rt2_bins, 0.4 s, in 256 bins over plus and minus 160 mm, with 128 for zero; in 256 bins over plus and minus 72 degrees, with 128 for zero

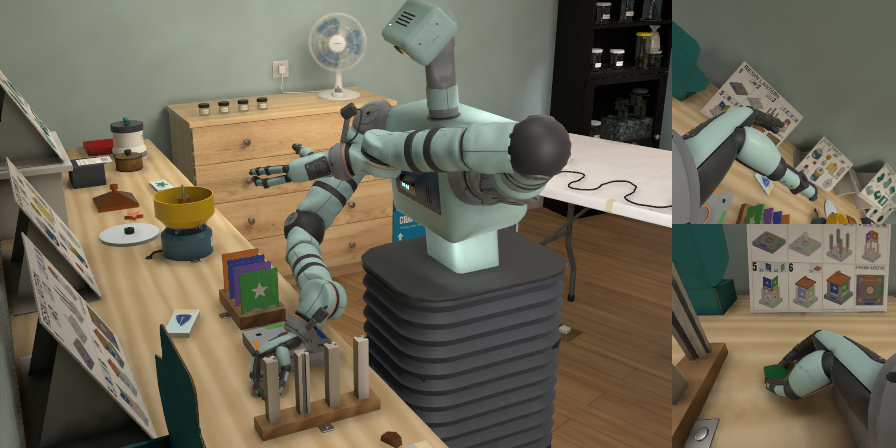R 498 177 11, 29 62 -73, 91 -42 0, 10, tips 13 24 104, 13 55 105, 5 37 58. L 432 85 413, 28 -96 -5, -90 -28 33, 81, tips 13 10 103, 18 -89 104, 3 -89 105. Base. Camera 873 1372 783, -37 -86 -34, -92 40 -2

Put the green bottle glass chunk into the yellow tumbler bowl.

0 128 126 136 128 128 128 255 128 128 128 128 128 128 128 128 127 128 128 128 128 128 128 0 128 128 128 128 128 128 128 128 128 128 128 128
